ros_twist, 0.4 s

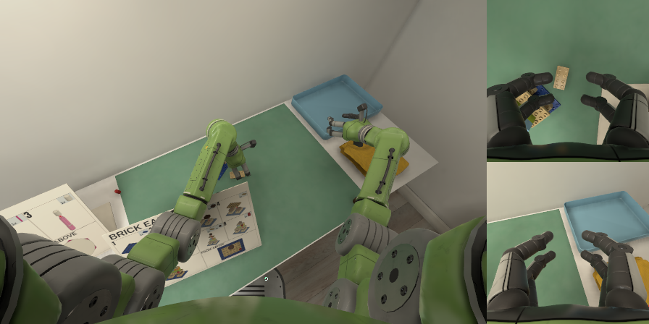R 646 -359 222, 79 21 -57, 26 -97 0, 42, tips 19 -29 147, 18 29 146, -18 29 147, -18 -29 147. L 519 11 100, 8 -22 -97, -94 -34 -1, 46, tips 18 33 137, 18 -29 130, -18 -29 130, -18 28 130. Base. Head 0 60. Camera 100 -1 869, 50 0 -87, 0 -100 0

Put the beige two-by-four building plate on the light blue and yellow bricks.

right_twist: {linear: {x: 0.000, y: -0.001, z: 0.000}, angular: {x: 0.00, y: 0.00, z: 0.00}}
right_gripper: {position: 0.042}
right_thumb: {thumb_x: 0.000, thumb_y: 0.000, thumb_z: 0.000}
right_index: {index_x: 0.000, index_y: 0.000, index_z: 0.000}
right_middle: {middle_x: 0.000, middle_y: 0.000, middle_z: 0.000}
right_ring: {ring_x: 0.000, ring_y: 0.000, ring_z: 0.000}
left_twist: {linear: {x: 0.030, y: 0.023, z: -0.111}, angular: {x: 0.47, y: 0.14, z: -0.42}}
left_gripper: {position: 0.033}
left_thumb: {thumb_x: 0.000, thumb_y: -0.014, thumb_z: -0.010}
left_index: {index_x: 0.000, index_y: 0.015, index_z: -0.005}
left_middle: {middle_x: 0.000, middle_y: 0.015, middle_z: -0.005}
left_ring: {ring_x: 0.000, ring_y: -0.014, ring_z: -0.005}
cmd_vel: {linear: {x: 0.000, y: 0.000}, angular: {z: 0.000}}
head: {pan: 0.00, tilt: 0.00}
